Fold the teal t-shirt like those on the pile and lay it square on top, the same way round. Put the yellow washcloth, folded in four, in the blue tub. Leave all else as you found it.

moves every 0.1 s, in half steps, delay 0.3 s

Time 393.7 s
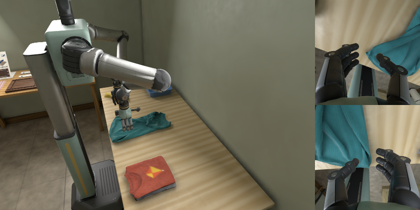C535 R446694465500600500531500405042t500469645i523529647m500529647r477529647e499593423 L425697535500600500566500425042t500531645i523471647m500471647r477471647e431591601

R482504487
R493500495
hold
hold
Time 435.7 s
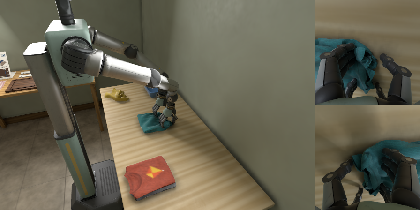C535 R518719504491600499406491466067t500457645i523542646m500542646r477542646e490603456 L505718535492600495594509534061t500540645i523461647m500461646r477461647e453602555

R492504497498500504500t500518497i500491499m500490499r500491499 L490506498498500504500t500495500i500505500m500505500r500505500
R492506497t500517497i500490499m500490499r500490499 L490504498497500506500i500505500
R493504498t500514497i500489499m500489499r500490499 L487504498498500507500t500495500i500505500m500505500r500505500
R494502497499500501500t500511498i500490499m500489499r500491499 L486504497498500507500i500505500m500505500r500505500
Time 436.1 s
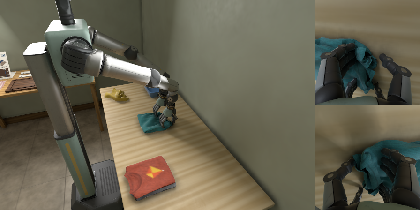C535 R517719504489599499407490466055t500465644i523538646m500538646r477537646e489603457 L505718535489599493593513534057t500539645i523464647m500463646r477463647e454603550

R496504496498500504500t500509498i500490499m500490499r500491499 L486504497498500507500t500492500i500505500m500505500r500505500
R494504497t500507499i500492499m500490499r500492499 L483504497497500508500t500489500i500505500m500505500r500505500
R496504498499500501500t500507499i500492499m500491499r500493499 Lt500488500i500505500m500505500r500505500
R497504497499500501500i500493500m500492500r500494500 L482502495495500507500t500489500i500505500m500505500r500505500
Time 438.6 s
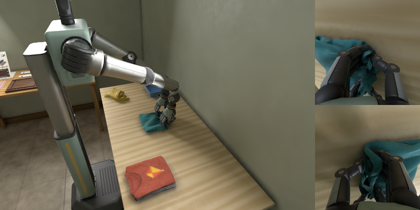C535 R515719504479598495408478467006t500493640i523513645m500516645r477511644e481606469 L503718534477597489591526533006t500511644i523496644m500487647r477487646e452607537

Lm500506498r500505498
Lt500494498r500505499
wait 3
R489500491t500506498m500492498r500496499 L490498501502498496500t500492496i500501500r500506498e505490520
R489490491502500496500i500495499m500491498 L486490499503498494500t500487494i500503499m500509497r500509497e512474549
R490478493505500493500e542488428 L485478498503500492500t500486493i500504499m500510497e512464590
R492468494505498493500t500507497i500496499r500497500e534488428 L487466495503500489500
R489460494506500492500t500508497i500496499m500491498r500497500e534484433 L490458495502500487500t500487494i500503499
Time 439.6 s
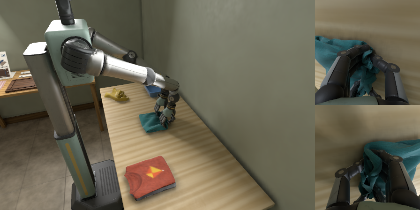C535 R514719503480598495408479466005t500493641i523511644m500515645r477510644e485605463 L502718535479597489591523533005t500511644i523497644m500488646r477489646e454604543

R485458495506500492500 L485460492500500489500m500511496r500506498
R486462494506500492500r500497499 L486464494502498490500
R489466497505500493500t500509496i500496499m500490497r500496499 L487470495500498492500i500502499m500512496
R492474497503500494500 L490476495500500494500t500487494
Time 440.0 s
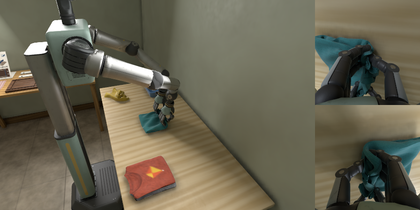C535 R512711502486599499407486465004t500493641i523510644m500515646r477509644e493601447 L500711534487599491593515533004t500509643i523499644m500487647r477492645e453596564

R494480497504500496500 L493480498500500494500
R496488498i500496499m500489497 L496488498r500506498
Rr500497499
L496498498
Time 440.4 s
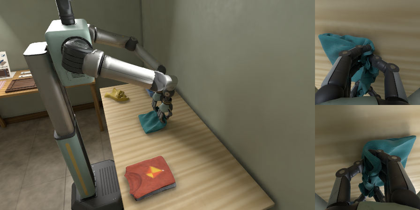C535 R511706501490599502407492465004t500493642i523509645m500515647r477507644e496598439 L499705533493599492594509534004t500509643i523500644m500487647r477492645e452592572

Rt500510496m500489496
Rr500497499
Ri500496499
R496494498 L497494500
R494482497500502497500t500511495i500495498m500488496r500497499 L494482500500500497500
R494466497502502496500 L494466500500500494500
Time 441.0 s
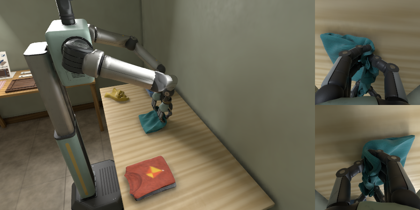C535 R511705501490599503407492465004t500493642i523508645m500515647r477506644e496598438 L499705533493599492594509534004t500509643i523500643m500487647r477493646e452592572

R490448498503500494500 L493450498500500492500
R490438498503500492500r500497499 L490438498502500490500
R490436498503502492500 L490436498502500490500
R492436497505502493500r500497499 L492436497500500492500m500513496
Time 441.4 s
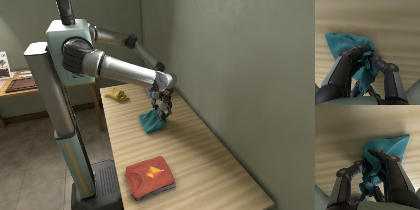C535 R510699501493600504406495465004t500493642i523508645m500515647r477506644e498595434 L498698533497600492594506534004t500509643i523500643m500487647r477493646e450588577

R493436498504500496500 L494436497500500494500
R496438498502500496500e512456492 L496438498
R496436498e513442496 L496438498501500499500i500502499m500513495
R496434498500500497500e513434502 L494436500503500497500
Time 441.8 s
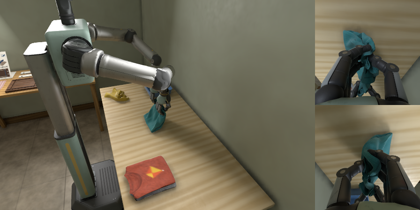C535 R508685501498600507406501466004t500493642i523508645m500515647r477506644e500589427 L497685532503600493594499534004t500509643i523500643m500487648r477493646e448581584

R494436500e509440498 L494436497502500496500
R494438500501500499500e507440502 L494438497
R496442498500500497500e504446502 L496442498500498497500
R497450500500500497500e501460499 L497452500e498484504
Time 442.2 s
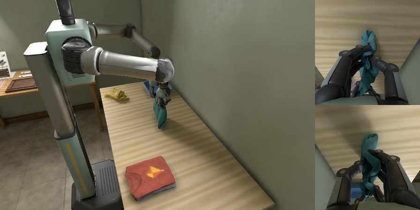C535 R508671501501600507406503466004t500493642i523508645m500515647r477505644e502576426 L496671532506600495594497534004t500509643i523500643m500487647r477493646e447573587

R497462500e500470500 L497462500501500499500e499478501
R499476499e503476500 L497476500
R499486499 L499486499
hold
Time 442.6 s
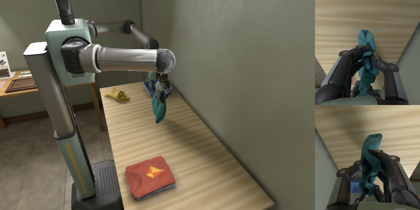C535 R508661500502600508406505467004t500493642i523508645m500515647r477505644e503566425 L496661532507600495594495535004t500509643i523500643m500487647r477493646e447567589

hold
hold
hold
hold
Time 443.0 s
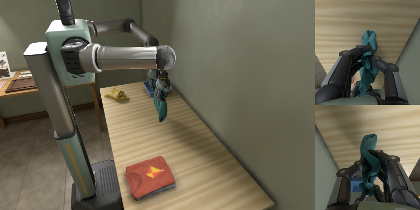C535 R508660500502600508406505467004t500493642i523508645m500515647r477505644e503564425 L496660532507600495594495535004t500509643i523500643m500487647r477493646e447566589

R497498500
R497498500501500499500
hold
hold
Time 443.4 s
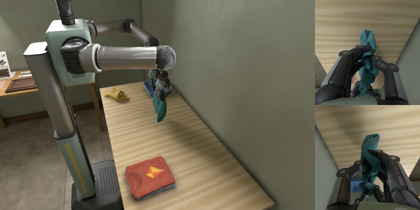C535 R508660500502600508406505466004t500493642i523508645m500515647r477505644e503564425 L496660532507600495594495535004t500509643i523500643m500487647r477493646e447566589

hold
hold
hold
hold
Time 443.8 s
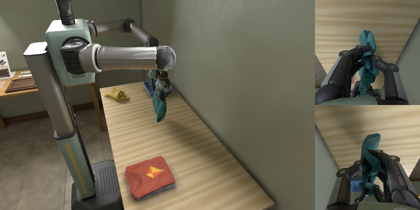C535 R508660500503600508406505467004t500493642i523508645m500515647r477505644e503565425 L496660532507600495594495535004t500509643i523500643m500487647r477493646e447566589

hold
hold
hold
hold
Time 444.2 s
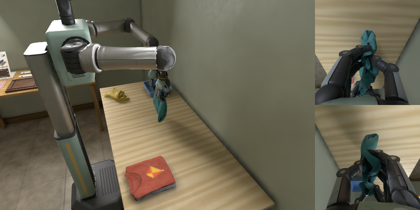C535 R508660500503600508406505467004t500493642i523508645m500515647r477505644e503565425 L496660532507600495594495535004t500509643i523500643m500487647r477493646e447566589

hold
hold
hold
hold
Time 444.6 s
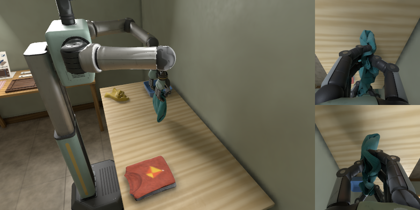C535 R508660500503600508406505467004t500493642i523508645m500515647r477505644e503565425 L496660532507600495594495535004t500509643i523500643m500487647r477493646e447566589

hold
hold
hold
hold
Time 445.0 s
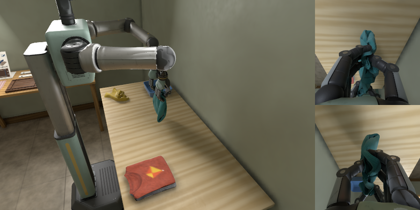C535 R508660500503600508406505467004t500493642i523508645m500515647r477505644e503565425 L496660532507600495594495535004t500509643i523500643m500487647r477493646e447566589

B499496500
B497489500
B494480500
B491472500
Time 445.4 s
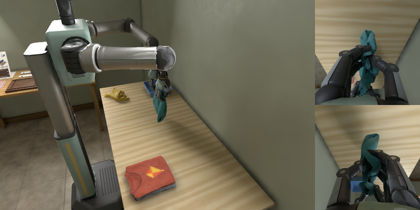C535 R508660500503600508406505467004t500493642i523508645m500515647r477505644e503565424 L496660532507600495594495535004t500509643i523500643m500487647r477493646e447566588

B489464500
B487457500
B485450500
B484445500
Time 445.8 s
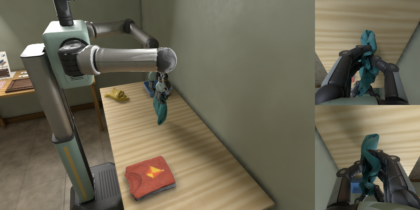C535 R508660489503600508406505467004t500493642i523508645m500515647r477505644e504565412 L497660520507600495594495535004t500509643i523500643m500487647r477493646e447566576

B483441500
B481438500
B480434500
B480433501
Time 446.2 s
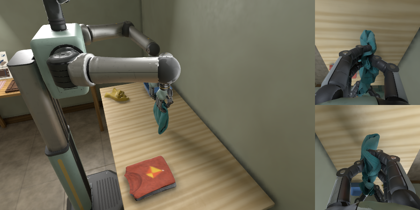C535 R510660464503600508406505467004t500493642i523508645m500515647r477505644e505565389 L498660496507600495594495535004t500509643i523500643m500487647r477493646e449566552

B480433500
B480434500
B481436500
B482439500
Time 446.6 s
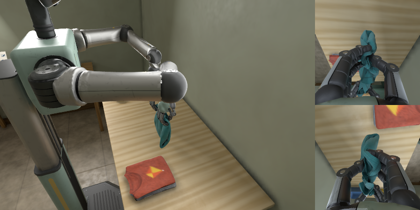C535 R511660434503600508406505466004t500493642i523508645m500515647r477505644e507565359 L500660465507600495594495535004t500509643i523500643m500487647r477493646e450566522

B483442500
B484447501
B486454500
B488461500
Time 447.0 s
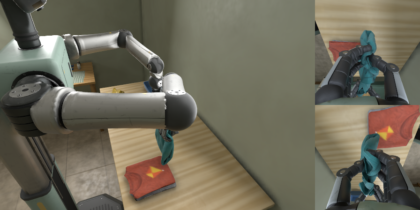C535 R513660406503600508406505466004t500493642i523508645m500515647r477505644e509565331 L502660437507600495594495535004t500509643i523500643m500487647r477493646e452566494

B490468500
B493476500
B496485500
B498493500
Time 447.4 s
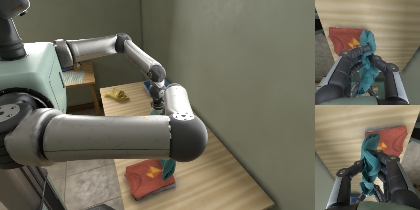C535 R514660387503600509406505466004t500493642i523508645m500515647r477505644e510565313 L503659419507600496594495535004t500509643i523500643m500487647r477493646e453566476

hold
hold
hold
hold
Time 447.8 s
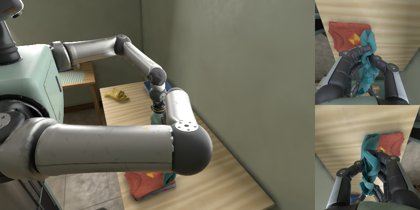C535 R515660383502600508406505466004t500493642i523508645m500515647r477505644e510565308 L503660415507600495594495535004t500509643i523500643m500487647r477493646e453566472

hold
hold
hold
hold
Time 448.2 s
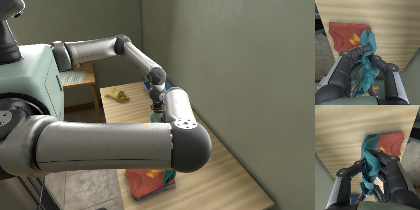C535 R514660383503600508406505466004t500493642i523508645m500515647r477505644e510565308 L503660415507600495594495535004t500509643i523500643m500487647r477493646e453566472

R505502506 L504502507
R514506512 L514506512
R519514515501500499500 L521514516501500499500
R523520516 L525520518
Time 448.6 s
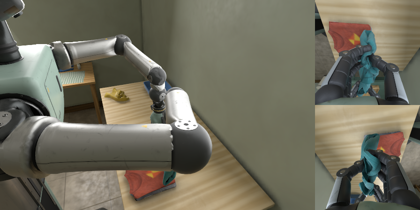C535 R515660384503600508406505466004t500493642i523508645m500515647r477505644e510565308 L504660415507600495594495535004t500509643i523500643m500487647r477493646e453566472

R522524515500500497500 L521524516502500496500
R515526510502500496500 L514526512
R508532506503500492500 L507532507502500493500
R503536503503500489500 L503536500503498489500
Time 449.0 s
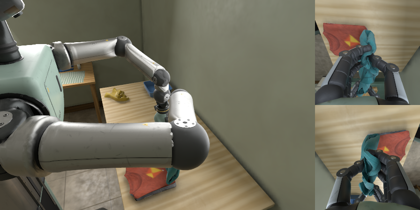C535 R520664387503600509406506466004t500493642i523508645m500515647r477505644e510567313 L509664419508600496594494535004t500509643i523501643m500487647r477493646e454568471

R497534500505500487500 L499534499506498486500
R493528498506502486500 L493528498506500486500
R486522494506502483500 L485522495506498483500
R478518491506502480500 L476518492506498480500
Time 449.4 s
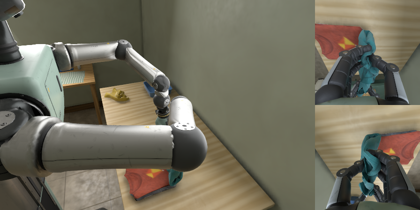C535 R522672388510599511407513466004t500493642i523508645m500515647r477505644e510572313 L510672420515599499593487535004t500509644i523501643m500487647r477493645e454572471

R469516487508502479500 L468516489506498480500
R464514487509500481500 L464514487506498480500
R464514487508500482500 L465514486506500480500
R465518486506502480500 L467518487506500480500
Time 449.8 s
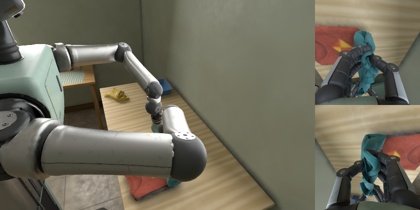C535 R518677387524596515409527469004t500493643i523507645m500515647r477505644e509575309 L507677419528596503590473535004t500509644i523501643m500487647r477493645e452576473

R468518489506502480500e497520503 L467518487508498482500
R468520489506502483500m500487496e495520507 L465520489508498482500
R465522489506502483500 L467520487508498482500e506524486
R464522487508502482500 L465522489506498483500e505524485
